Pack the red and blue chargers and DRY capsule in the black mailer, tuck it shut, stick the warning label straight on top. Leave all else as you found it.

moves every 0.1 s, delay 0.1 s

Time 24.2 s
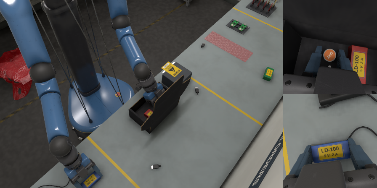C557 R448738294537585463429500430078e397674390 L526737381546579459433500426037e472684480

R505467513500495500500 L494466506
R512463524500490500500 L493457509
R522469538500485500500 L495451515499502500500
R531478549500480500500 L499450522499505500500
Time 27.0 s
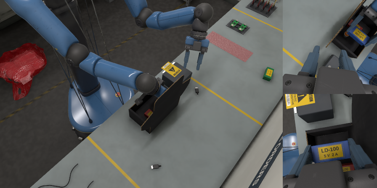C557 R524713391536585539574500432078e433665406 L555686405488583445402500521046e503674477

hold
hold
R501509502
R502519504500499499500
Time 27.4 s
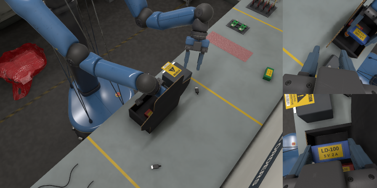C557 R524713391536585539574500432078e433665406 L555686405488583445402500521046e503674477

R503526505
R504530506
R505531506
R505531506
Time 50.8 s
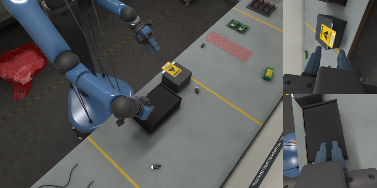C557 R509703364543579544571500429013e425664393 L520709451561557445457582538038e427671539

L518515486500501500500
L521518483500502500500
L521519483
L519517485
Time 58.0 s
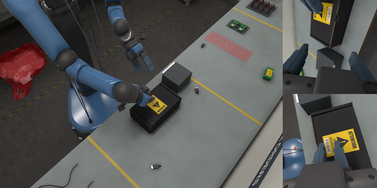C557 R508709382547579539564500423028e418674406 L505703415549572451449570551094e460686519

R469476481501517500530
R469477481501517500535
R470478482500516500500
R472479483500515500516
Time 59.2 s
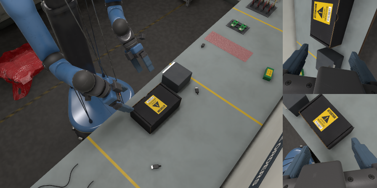C557 R485692368560579516526500404094e402681411 L505703415550572451449570551094e460685519

hold
hold
hold
hold
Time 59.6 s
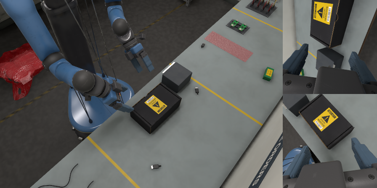C557 R485692368560579516526500404094e402681411 L505703415550572451449570551094e460685519

hold
hold
hold
hold
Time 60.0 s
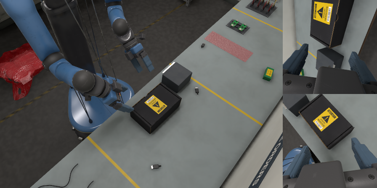C557 R485692368560579516526500404094e402681411 L505703415550572451449570551094e460685519

done
